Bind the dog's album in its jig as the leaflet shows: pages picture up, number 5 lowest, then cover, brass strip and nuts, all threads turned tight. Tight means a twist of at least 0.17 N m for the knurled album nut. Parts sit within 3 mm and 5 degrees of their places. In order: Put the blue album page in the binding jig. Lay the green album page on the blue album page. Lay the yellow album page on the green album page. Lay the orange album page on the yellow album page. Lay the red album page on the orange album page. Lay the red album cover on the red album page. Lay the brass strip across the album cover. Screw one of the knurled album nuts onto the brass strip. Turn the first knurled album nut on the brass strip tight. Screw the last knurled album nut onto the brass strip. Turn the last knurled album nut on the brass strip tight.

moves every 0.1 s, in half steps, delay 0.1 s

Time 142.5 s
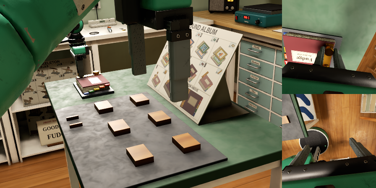C521 R500539357500600500540500408110e453526289 L426607590500600500475500597024e340574563

L500498498502616500500
L500498498502616500500
L500498498502614500500e504496500
L498498498502616500500
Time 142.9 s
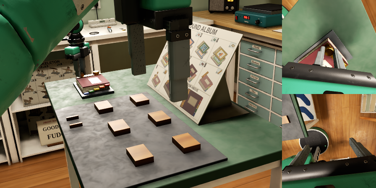C521 R500539357500600500540499408110e453526289 L426607590500600500555500584024e341575563

L498498498502614500500
L498498498500614500500e502498500
L500498498500614500500
L500498498500614500500
